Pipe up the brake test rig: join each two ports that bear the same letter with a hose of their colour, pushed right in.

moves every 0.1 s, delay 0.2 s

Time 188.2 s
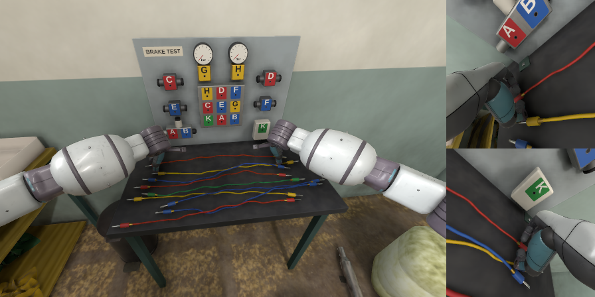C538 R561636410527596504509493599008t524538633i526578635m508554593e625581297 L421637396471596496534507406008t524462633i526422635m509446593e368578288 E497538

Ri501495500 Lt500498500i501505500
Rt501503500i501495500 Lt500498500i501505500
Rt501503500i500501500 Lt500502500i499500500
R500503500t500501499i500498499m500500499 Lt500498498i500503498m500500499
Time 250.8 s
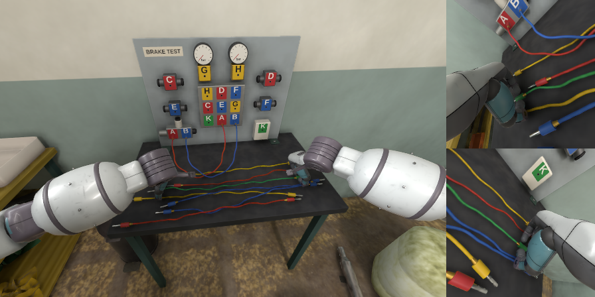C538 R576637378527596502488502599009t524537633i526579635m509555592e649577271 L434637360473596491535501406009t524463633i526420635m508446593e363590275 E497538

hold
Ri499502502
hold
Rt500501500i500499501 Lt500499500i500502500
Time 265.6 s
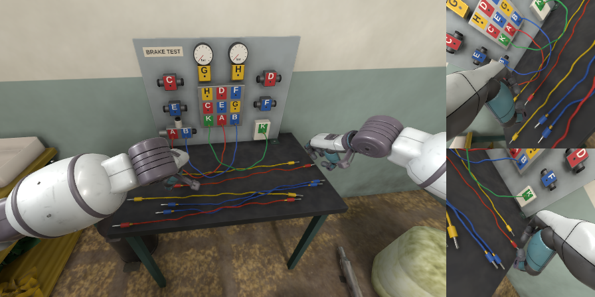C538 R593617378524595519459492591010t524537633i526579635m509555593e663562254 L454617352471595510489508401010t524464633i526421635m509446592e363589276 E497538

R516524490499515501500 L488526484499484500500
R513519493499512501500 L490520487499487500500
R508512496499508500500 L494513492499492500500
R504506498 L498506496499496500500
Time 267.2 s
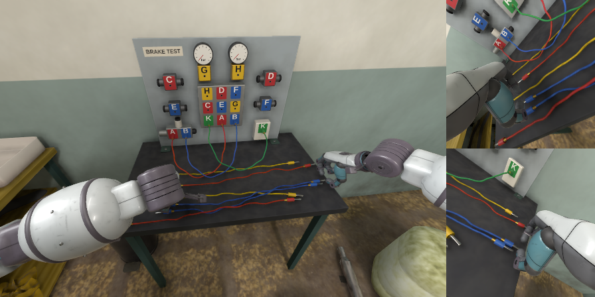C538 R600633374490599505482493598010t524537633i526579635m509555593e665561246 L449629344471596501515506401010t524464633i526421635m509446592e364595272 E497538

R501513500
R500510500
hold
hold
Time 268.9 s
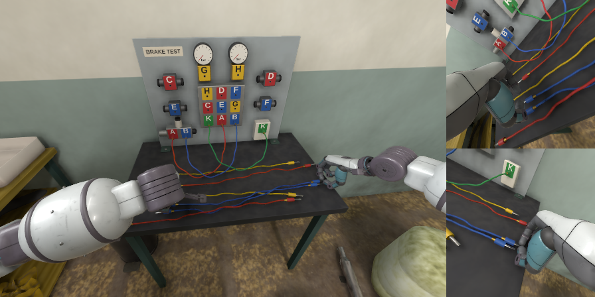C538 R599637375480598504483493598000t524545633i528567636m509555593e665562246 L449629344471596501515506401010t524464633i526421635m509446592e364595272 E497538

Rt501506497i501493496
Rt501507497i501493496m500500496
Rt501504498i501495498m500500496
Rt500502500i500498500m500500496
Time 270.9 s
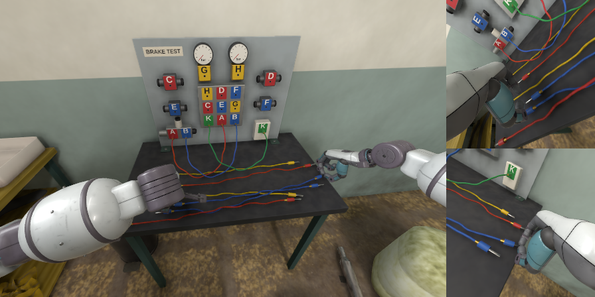C538 R604637384480598501469492595000t524545632i528565635m509555585e662567253 L449629344471596501515506401010t524464633i526421635m509446592e364595272 E497538

hold
hold
hold
R500500500500500499500t500502500i500497499e500497503
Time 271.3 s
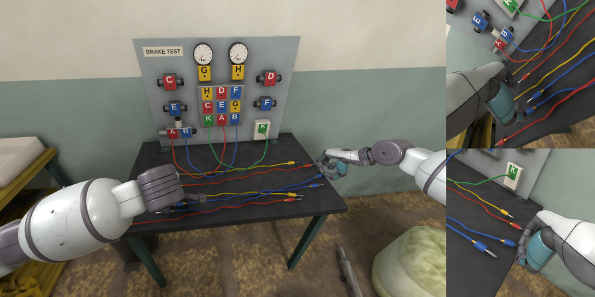C538 R604637384480598502468492594000t524545632i528565635m509555585e662567253 L449629344471596501515506401010t524464633i526421635m509446592e364595272 E497538

R500499500t500501500i500499500e500497503
R500497500500500497500t500499500i500501500e501496500
R500496500501500494500
R499494500503500491500i500501499
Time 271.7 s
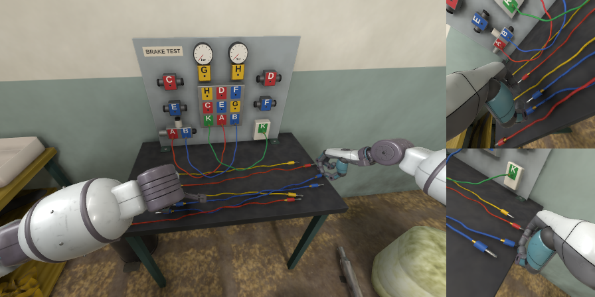C538 R604637384481598501468493594000t524545633i528565636m509555585e662566253 L449629344471596501515506401010t524464633i526421635m509446592e364595272 E497538

R499493499504501488500t500498500i500503500m500500501
R498491499505501485500t500494500i499509500m500500504
R498489499506501484500t500491500i498511500m500500505
R497488500506501484500t500491501i498510500m500500505
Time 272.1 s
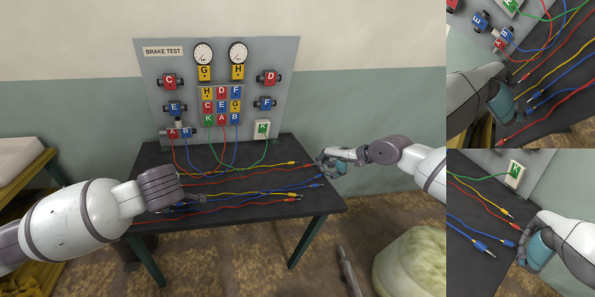C538 R605635384495600506468493594000t524544633i528568635m509555586e662564253 L449629344471596501515506401010t524464633i526421635m509446592e364595272 E497538

R498489500505501484500t500496501i499506500
R498492500504500487500m499500502
R499494500503500490500t500502500
hold
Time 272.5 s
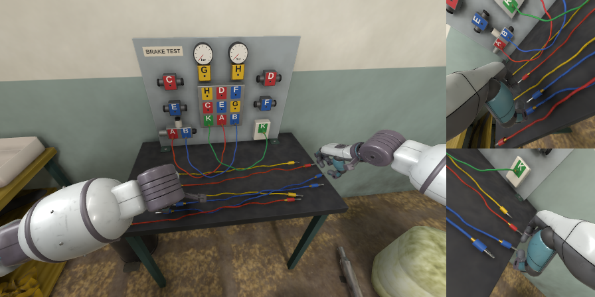C538 R605630384517598513467493594011t524535633i526579635m509555592e662564254 L449629344471596501515506401010t524464633i526421635m509446592e364595272 E497538

Rm500500501
hold
hold
R497501498 L505502500496500499500
R495502497500498500500 L510504500491500498500
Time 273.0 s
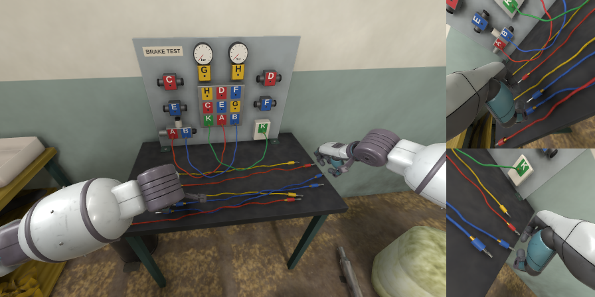C538 R605629384523596515467493594010t524537633i526580635m508554593e662564254 L449629344471596501515506401010t524464633i526421635m509446592e364595272 E497538

R493503496 L516506500488500498500
R494504496500497500500 L518508500486501498500e518504517
R492504495500497500500 L516511500488501498500
R492503495500496500500 L511512501491500498500
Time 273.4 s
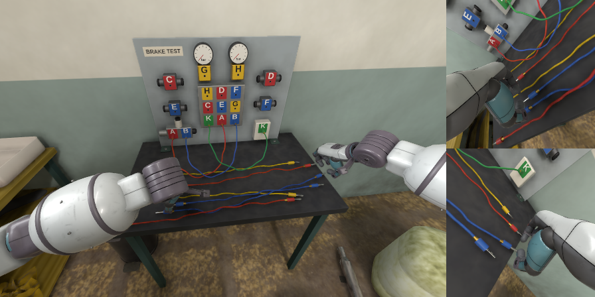C538 R603630383523596516465493593010t524537633i526580635m508554593e662564254 L454630343473596490515494401010t524464633i526421635m509446592e370597278 E497538

R490503495500497500500 L505512502
R491503495500497500500 L501510505499500500500
R492505495500497500500 L499507507503500501500
R494505496500497500500 L499503508506500501500
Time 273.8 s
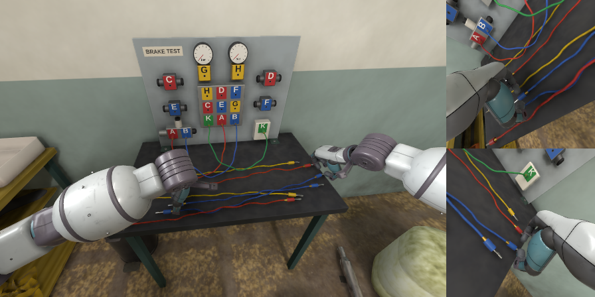C538 R599631381522596517461493592010t524537633i526580635m508554593e662565253 L457635343475595479515483403010t524464633i526421635m509446592e374599279 E497538

R495507497 L499502508509501501500
R496507498500499500500 L499502509510502501500
R498507499500499500500 L499503510509504501500i500498500
R499506500 L499502511507506501500
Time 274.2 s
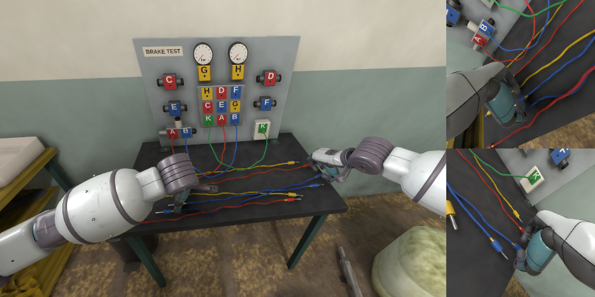C538 R597633380522596518458493590010t524537633i526580635m508554593e662566253 L457636347473596488514492401009t524464633i526421635m509446592e373600278 E497538

R500506500e500498501 L500502509506507501500
R500506500 L501502506507506500500i499499501
R500504500 L502502501508503500500t501499500
R500505499 L503502498507501500500
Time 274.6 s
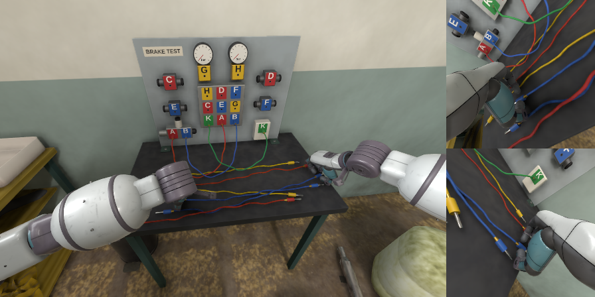C538 R596636380522596518457493590010t524537633i526580635m508554593e662566253 L457637352471596500506502400010t524464633i526420635m509446592e370599276 E497538

R500503500 L503502498505500500500e498500498
hold
Li500501500
Lt502501501
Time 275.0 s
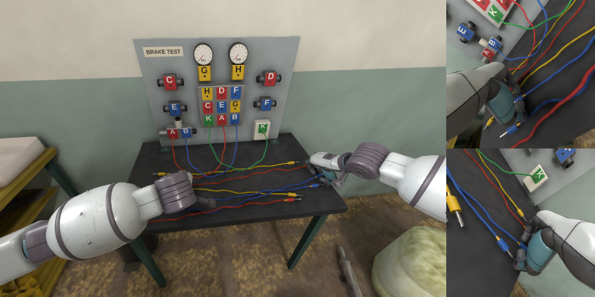C538 R596637380522596518457493590010t524537633i526580635m508554593e662566254 L458637352471595509504510401009t523462633i526419636m509446592e369599275 E497538

hold
R501503500t500502500i500497500 L501502499t501498501i500504500
R501504500t500504500i500495500 L501502497t501496501i501505500
L501502496i501506500
R500504500i500495500 Lt501497500i501506499
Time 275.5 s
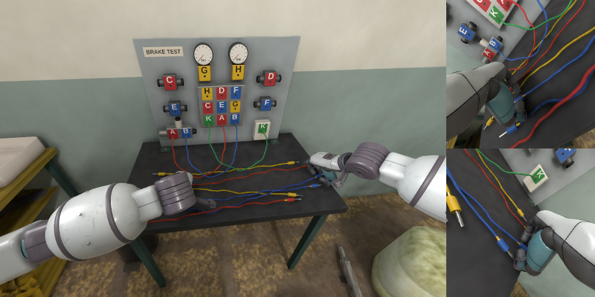C538 R596637380521596518457492590008t524538633i526579635m508554593e662566254 L458637352472595509504510401007t523461633i526422636m509446592e369599275 E497538

Rt500502500i500496500 Lt501498500i501505500
Rt500502500i500496500 Lt501498500i500505500
Rt500503501i500496501 Lt501499499i500502499
Rt501503501i500501501 Lt501494497i501507497m500500497
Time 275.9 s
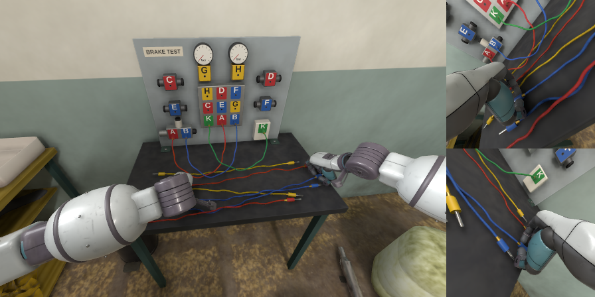C538 R596637380521596518457492590002t524541633i527574635m508554593e662566254 L458637351472595509504510401001t523458633i527428636m509446592e369599275 E497538

Rt501502499i500498499m500500499 Lt502489495i502511494m500501496
Rt501506496i501494496m500499496 Lt502488495i502512494
R499499499t502509495i502489495 L502497500m500500496
R496488498i502490496m500500496 L504489500m500500496
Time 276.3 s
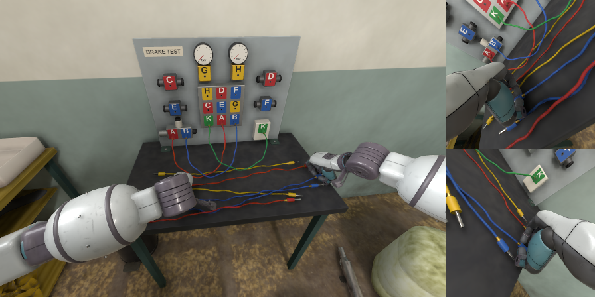C538 R596637380521596518457492590000t524543633i527573635m508554593e662566254 L458637351472595509504511401000t523457633i527429635m509447589e369599275 E497538

R494476492500499500500t501508497i501491497m500500496 L506480501499502501500t502490496i502510495m500500496
R492467482500497499500t501505498i501495498m500500496 L506473503499505501500t501494498i501507497m500500496
R490464472500494498500t501503499i501496499m500500496 L505471505499509502500t501495498i501506497m500500496
R485462466500492497500i501496498m500500496 L504474506498513503500m500500496e493480509
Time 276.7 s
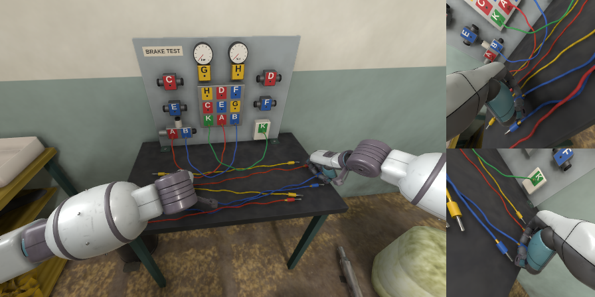C538 R595631377521596518456493590000t524544633i527571635m508554587e663563251 L460632351471595509502510400000t523457633i527429636m509447585e370597277 E497538

R477463470499489497500t501505498i501495497m500500496 L502476508498516503500m500499497
R466463480499487497500t501506497i501494497m500500496 L501477509498517503500t501494498
R458464491498486496500t501508496i501493496 L501478509497516503500t502493497i502508496m500498498
R454465497498486496500t501509496i501492496m500501498e490503528 L502479509497516504500t502492496i502509495
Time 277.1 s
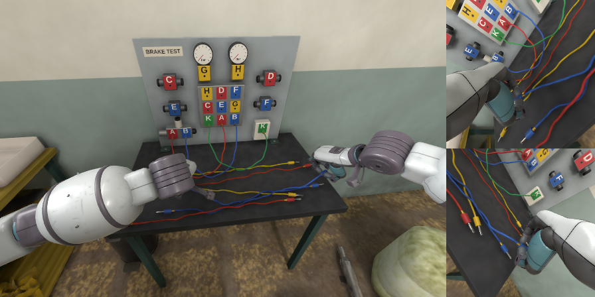C538 R588616366523595522445494583000t524543633i527571635m508554582e666556247 L461621354469594512484507402000t523457633i527429636m509446580e367589281 E497538

R453468499499486496500t501510496i501491495m500502498e487505532 L501478509498516503500t502491496i502510495
R452469500499486496500i502490495e484506536 L501477508498517503500t502489495i502511494
R449472501499486496500t501506497i501493496e480507541 L501477508498517503500t502488495
R447475503499487496500t501503499i501496498e476506545 L501478508497516503500
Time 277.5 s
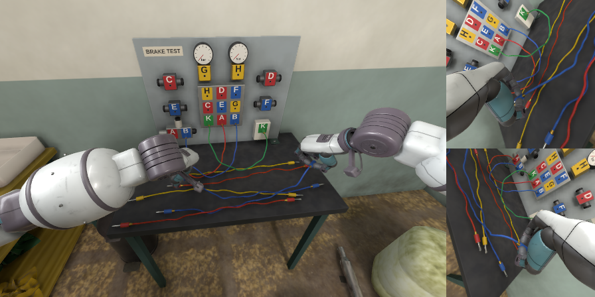C538 R569602363524594526430499571000t524544633i527571635m508556579e661558259 L461613357467593516461502408000t524457633i528430636m509444579e364582282 E497538

R446481506499487496500e473508546 L501479509497516503500
R446486508499487497500e468509547 L501477509498516503500i501512493
R445491509499488497500e466507547 L501478508498517503500
R444494510500488497500t501504498 L500477508498516503500
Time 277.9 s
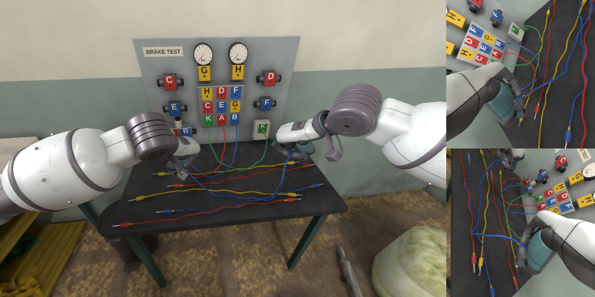C538 R548593365525592529418504557000t524543633i527571635m508556578e650562278 L462604361466592521441496419000t524457633i528430636m509444579e363574284 E497538

R445495511500489497500 L500478508497516503500
R447496511500489497500t501505498i500495498 L501480508498515503500
R455497509500490497500 L501484506498512502500e501486505
R464498507500492498500t501506498i501494497 L501487504499509502500e500488504
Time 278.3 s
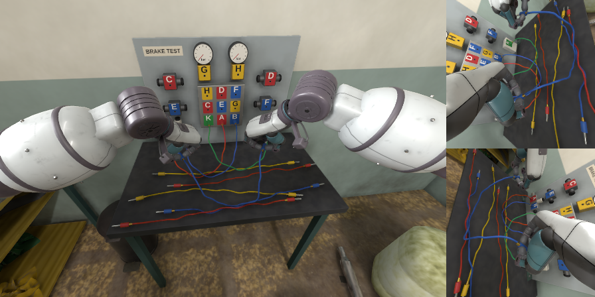C538 R526590369524591533410508543000t524543633i527571635m508556578e634564296 L462594364467591526425491435000t524457633i527430636m509444579e362568286 E497538

R478498504t501507498i501493497 L500491503499506501500t501490495i502510494
R490500502500498500500t501505499i501495498 Lt501492496i502509495
R498500500 Lt501495498i501506497
Ri501495497
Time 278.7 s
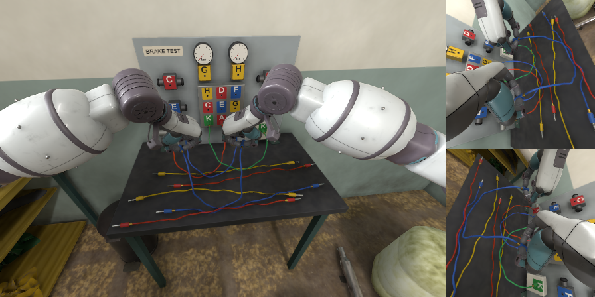C538 R513589372524591535407511534000t524544633i527571635m508556578e626564303 L463590366467590528418488444000t524457633i527430636m509444579e362565287 E497538

hold
R500500502 L499500502
R496499511501497501500 L496499510500503499500
R492499521501493502500e493498506 L492499521500507498500
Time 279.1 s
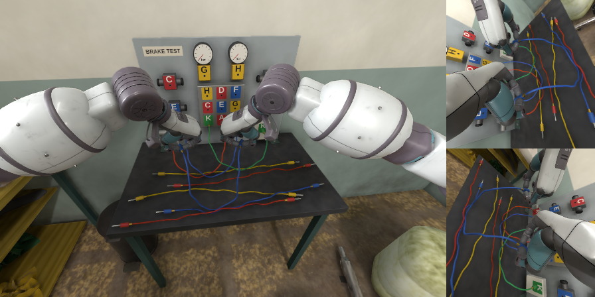C538 R513589372523591535406511534000t524543633i527571635m508556578e626564303 L463590366468590528418488444000t524457633i527430636m509444579e362565287 E497538

R488499533500489504500 L486499534500510496500
R484498542500487504500t501506497i501494496 L483499542500513495500t501494497i501507496
R483498547501486505500t502507497i502492496 L481498547501514495500t501493497i502508496
R482497548501485505500t502508496 L481498548501515495500t501491496i502509495e506499506
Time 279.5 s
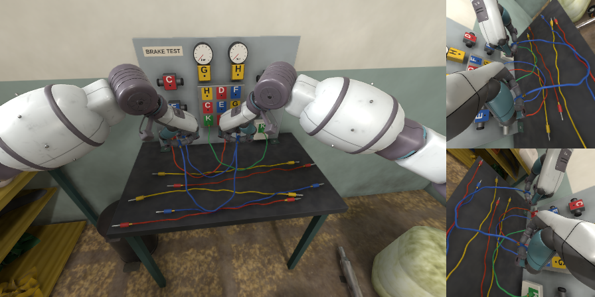C538 R509588382516591538403508523000t524543633i527571635m508556578e621564307 L459589376473591531412490453000t524457633i527430636m509444579e362565287 E497538

R483497548501485505500t502509496i502490495 L480497549501514495500t501490495i502510494e509499509
R483497547501486505500t502511495i502489494 L481497548502513495500t502489495i502511494e513499513
R486500542501490504500 L486501542501510497500i502512493
R491502537502494502500 L490503536501506498500
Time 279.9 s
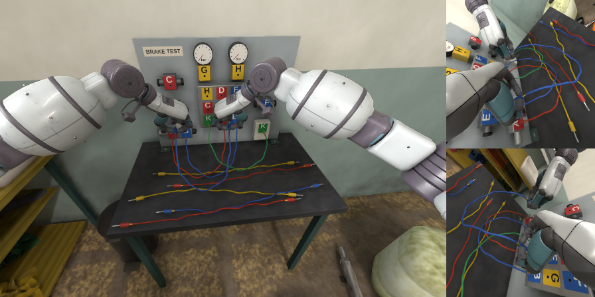C538 R501587401503592540400502503000t524544633i528571635m508556578e608565314 L452588396487593535404497472000t523457633i527430636m509444579e366565291 E497538

R495503529 L495502528
R498503521501499500500 L497502522501501500500
R499501511 L499501512
Rt501507497i500492496 L500501504
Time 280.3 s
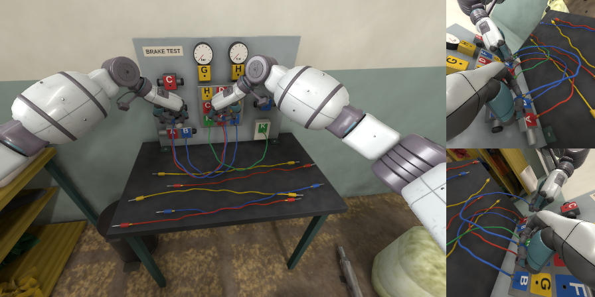C538 R497588415497591541400499495000t524544633i528571635m508556578e599565319 L448589409492593536402500480000t524457633i527430636m509444579e372565296 E497538

R500500500t501504498i499495497 Lt502492496i502508495
Ri500495497 Lt501495498i501506497
R500500500
hold
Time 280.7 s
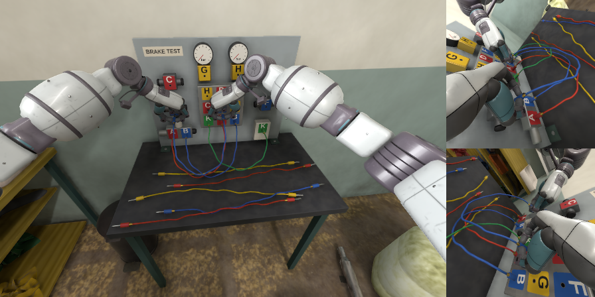C538 R497588417497591541400499495000t524543633i527571635m508556578e598565319 L448590412492593537402499480000t524457633i527430636m509444579e373566297 E497538

hold
hold
R499499503 L500499503
R499498507 L499498507500501501500
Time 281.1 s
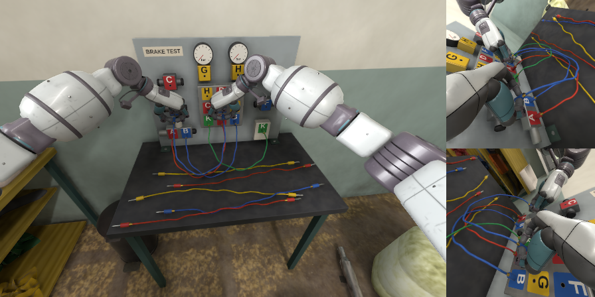C538 R497588417497591541400499495000t524543633i527571635m508556578e598565319 L448590412492593537402499480000t524457633i527430636m509444579e373566297 E497538

R499498509 L499497509
R499499508 L499498508
R499499507 L499498507
R499498506 L499498506
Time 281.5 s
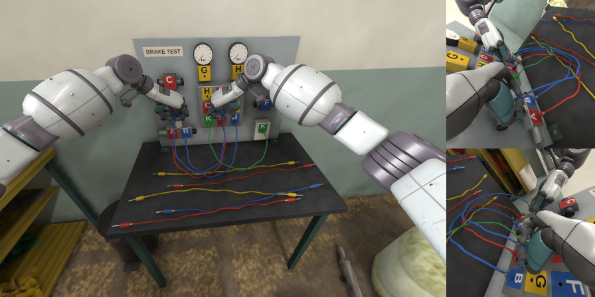C538 R497588420497591541400499495000t524543633i527571635m508556578e595564320 L448589414492593537402499481000t524457633i527430636m509444579e375565299 E497538

R499497504498500500500e494492505 L499497505498500499500
R500496504494500500500 L500496504495500499500
R500495504491500500500 L500494505493500499500
R500496504490500499500t501506498i501494497 L499494506492500499500
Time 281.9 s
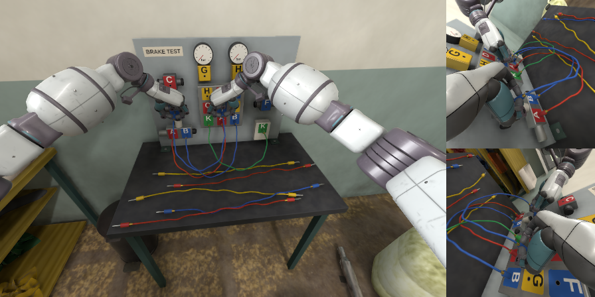C538 R496587422497592539400499495000t524543633i527571635m508556578e593562322 L447588416492593535402499481000t524457633i527430636m509444579e378564301 E497538

R499496505490500499500t501507497i501492496 L499495508494500499500
R499496506491500499500t502508497i502491495 L498498510t500493497i501507496
R499498508494500500500t502510496 L499499508499499500500t500492497i502508496
R499500510497501500500t502511496i502489494 Lt500491496i502509495
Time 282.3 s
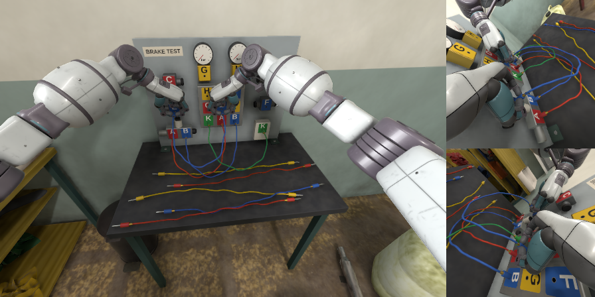C538 R496585423497596526400499494000t524543633i527571635m508556578e585558326 L447586418494596526402499482000t525458633i527430636m509444579e382561306 E497538

Rt501511495 Lt500490496i502510494
Lt500489495i502511493
Lt500488495i502512493
R500499503500500500500
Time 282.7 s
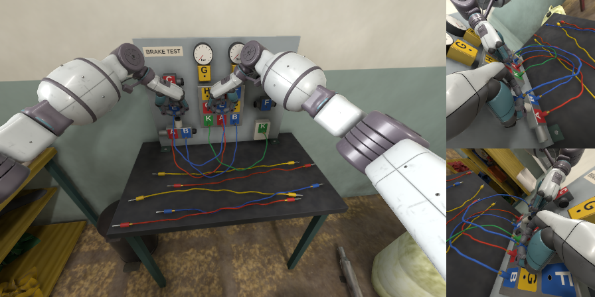C538 R496585425498598522400499495000t525543633i527571635m508556578e581557327 L447586420494596526402499481000t525457633i527430636m509444579e383561306 E497538

hold
hold
hold
hold
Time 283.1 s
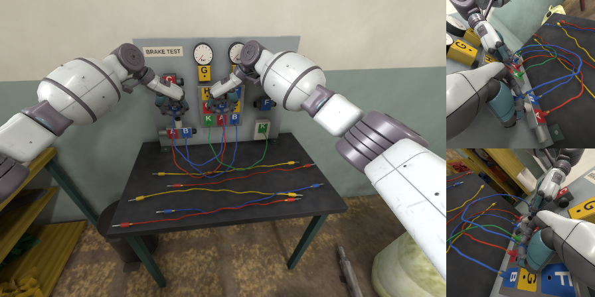C538 R496585425498598522400499495000t525543633i527571635m508556578e581557327 L447586420494596526402499481000t525457633i527430636m509444579e383561306 E497538

R500500502
hold
hold
hold
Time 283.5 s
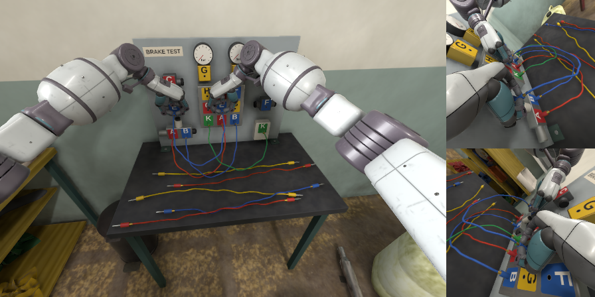C538 R496585425498598522400499495000t525544633i527571635m508556578e581557327 L447586420494596526402499481000t525457633i527430636m509444579e383561306 E497538

R500500501t500508496i502491495 Lt500491496i502509495
Rt500503499i501497499 L499499501t500497499i501503499
R500500500t500499500i500501500 Lt500501500i500499500
hold
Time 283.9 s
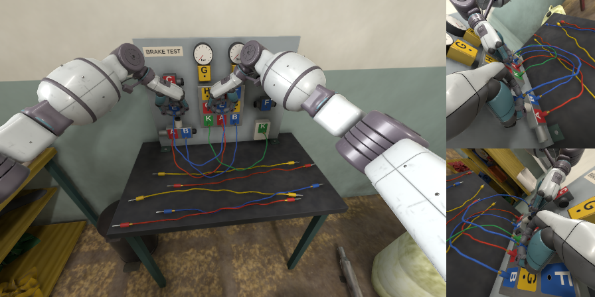C538 R496585425498598522400499495000t525543633i527571635m508556578e581557327 L447586419494596526402499481000t525457633i528430636m509444579e383561306 E497538

Rt500499500i499501500 L500500501t500501500i499499500
Rt500499500i499501500 L500500500t500501500i500499500
R500501498504499500500t500497500i499503500 L500501497503502500500t500504500i500497500e492500494
R501501495509497500500t500493500i499508499m500498504 L500501494507503501500t499507500i499492499m500502504
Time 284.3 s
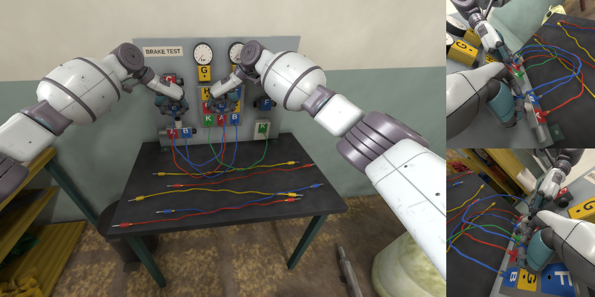C538 R496585425498597522400499495002t525542633i527573636m508556578e582557326 L447586419494596526402499481002t525459634i527428636m509444579e383561306 E497538

R502501492512496501500i499506500m500498509 L500501491510504501500t499505500m500500507
R502500491513496502500t500497500m500498509 L501501490510504501500t499502500m500500507
R503503489510497501500m500500508 L500503488507503501500t500499500m500500508
R502504488506498501500t499501500m500501506 L500505488504502501500m500500507
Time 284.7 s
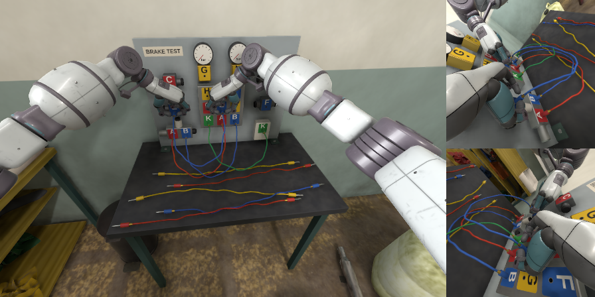C538 R496585423496593536400499490010t525536633i526580636m508554586e590561323 L447586417494593537401499486011t524464633i526420636m509445585e377563301 E497538

R501504492 L500503492m500500506
Lm500500503
R500500500500500500500m500500501
Rm500500501
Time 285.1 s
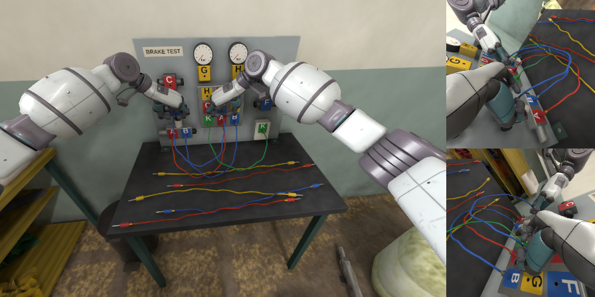C538 R497586420494591541401499489010t524537633i526580636m508555592e595564321 L447587414493591541401499487010t524463633i526420636m509445592e374565298 E497538

R500500500
L500500499
hold
R499500500t500503500i500496500 L500500500t500497500i500504500
Rt500504500i501494500 L501500501t500496500i501505500
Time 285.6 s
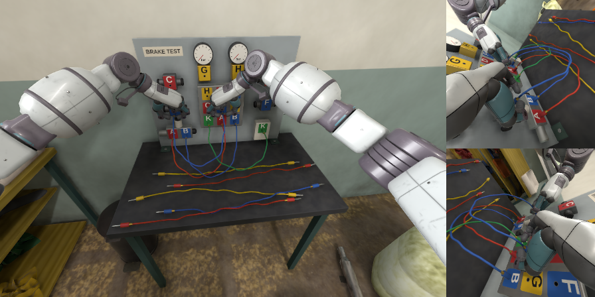C538 R497586420494591541401499489010t524537633i526580636m508554593e595564321 L447587414494591541401499487010t524463633i526420636m509446592e374565298 E497538

R499500500t500504500 Lt500496500i501505500
Rt500503500i501494500 Lt500497500i501505500
Rt500502500i500494500 Li500505500
Rt500503500i500494500 Lt499497500i500505500
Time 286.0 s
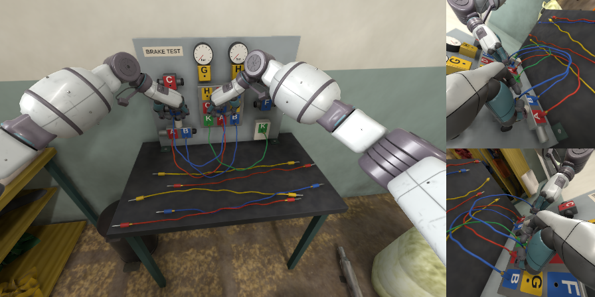C538 R496586420494591541401499489004t524540633i527574636m508554593e595564321 L448588414494591541401499487004t524460633i527425636m509446592e374565298 E497538

Rt500504500i501494500 Lt500496500i501505500
Rt500504500i501495499 Lt500496500i501505500
R500500503t500504500i501494499 L500500502t500496500i500505500
R499500507t500505499i501494498e496495503 L500500507t500495500i500505499
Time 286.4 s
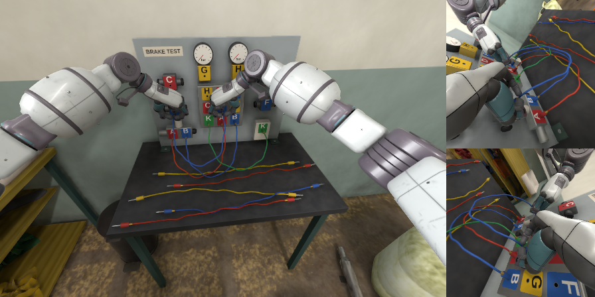C538 R496586420494591541401499489000t524544634i527567636m508554593e595564321 L448588414494591541401499487000t524456634i528431636m509446592e374565298 E497538

R498501510t500507497i501492496m500500498 L499501510t500497498i500504498
R499501513t502514492i503486491m500499496 L498502513t501489494i502511494m500500497
R499503516t502521488i504480486 L498503516t502481489i504518488m500501496
R499503518m500500496 L498503518t501478488i504520487
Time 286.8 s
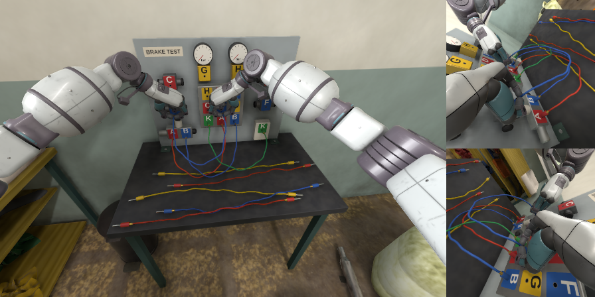C537 R496586422494591541401499488000t525545633i528565636m508554592e593563323 L447587416494591541401499487000t525455634i528433636m509446592e376565300 E497538

R499503518m500500496 L498504517500500500500m500500496
Rm500500496 L498503512m500500496
Rm500500496 Lm500500496
Lm500500496
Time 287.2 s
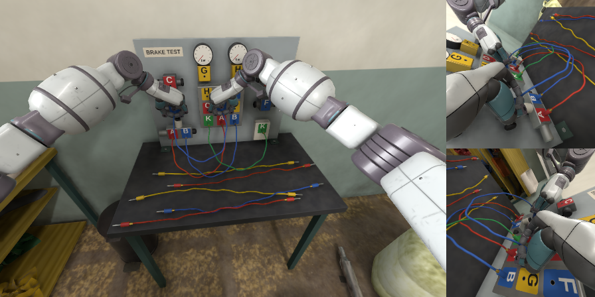C537 R495586425494591541401499488000t526545632i528565634m509554586e590562324 L447587419494591541401499488000t527453632i528435635m509446587e378564302 E498538

Rm500500496
Lm500500496
Rm500501497
Lm500499497
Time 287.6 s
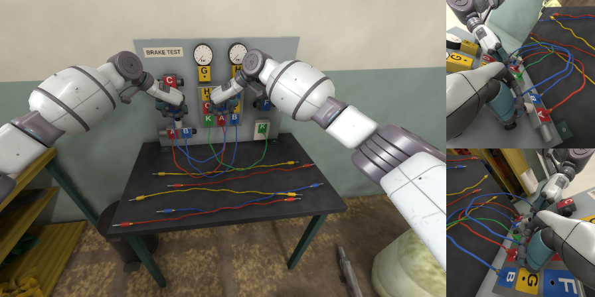C537 R495586425494591542401499489000t526545632i528565634m509554582e591563324 L447587419494591541401498488000t527453632i528435635m509446583e377564302 E497538

hold
Rm500501499 Lm500498499
R500502507t501518491i503485490m500501500 L499502506t500483491i503516490m500499501
R500501501t500507496i501497496m500499506 L500501501500500500500t498494496i500503496m500501506
